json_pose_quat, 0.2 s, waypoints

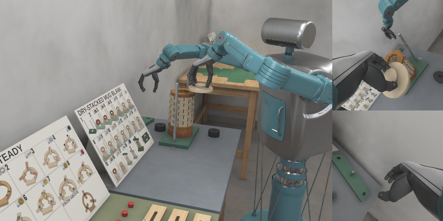R 656 -360 173, 0 0 -100, 91 -42 0, 41, tips 15 19 125, 21 75 125, 4 75 125. L 499 -29 283, 0 0 -100, -69 72 0, 42, tips 15 -18 124, 20 -74 126, 3 -75 125. Base. Camera 1035 1387 652, -25 -92 -31, -97 25 4
{"right": {"position": [0.656, -0.360, 0.173], "rotation": [0.001, -0.843, -0.537, -0.001], "gripper": 0.041, "thumb": [0.015, 0.019, 0.125], "index": [0.021, 0.075, 0.125], "middle": [0.004, 0.075, 0.125]}, "left": {"position": [0.499, -0.029, 0.283], "rotation": [0.002, 0.375, -0.927, 0.002], "gripper": 0.042, "thumb": [0.015, -0.018, 0.124], "index": [0.020, -0.074, 0.126], "middle": [0.003, -0.075, 0.125]}, "base": [0.000, 0.000, 0.000]}

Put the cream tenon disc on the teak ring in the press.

{"right": {"position": [0.656, -0.360, 0.172]}, "left": {"position": [0.524, -0.066, 0.307], "rotation": [0.000, 0.375, -0.927, 0.004], "gripper": 0.027, "thumb": [0.018, -0.042, 0.119], "index": [0.020, -0.058, 0.122], "middle": [0.004, -0.067, 0.123]}}
